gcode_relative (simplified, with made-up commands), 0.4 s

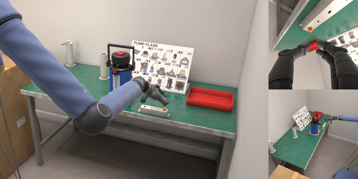R 941 -417 117, 79 -12 -60, 34 90 28, 20, tips 0 -22 177, 15 20 178, -15 20 178. Base. Camera -230 -1223 846, 67 60 -43, 68 -74 2

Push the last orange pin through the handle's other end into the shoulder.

G91 G1 X4.9 Y-0.9 Z-23.8 A3.4 B-3.5 C-0.4 S19.4
